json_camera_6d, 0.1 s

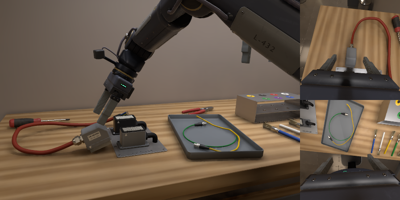R 311 -118 669, -2 97 25, 86 -11 49, 110. L -140 41 662, -51 86 5, -32 -25 91, 85. Camera 1167, 2 -97 -25
{"right": {"position": [0.311, -0.118, 0.669], "rotation": [-0.505, -0.224, 0.833, 0.863, -0.107, 0.494], "gripper": 0.110}, "left": {"position": [-0.140, 0.041, 0.662], "rotation": [-0.798, -0.450, -0.401, -0.322, -0.246, 0.915], "gripper": 0.085}}

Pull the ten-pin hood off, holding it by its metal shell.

{"right": {"position": [0.312, -0.118, 0.669], "rotation": [-0.505, -0.226, 0.833, 0.863, -0.106, 0.494], "gripper": 0.110}, "left": {"position": [-0.125, 0.001, 0.648], "rotation": [-0.799, -0.448, -0.400, -0.322, -0.243, 0.915], "gripper": 0.088}}
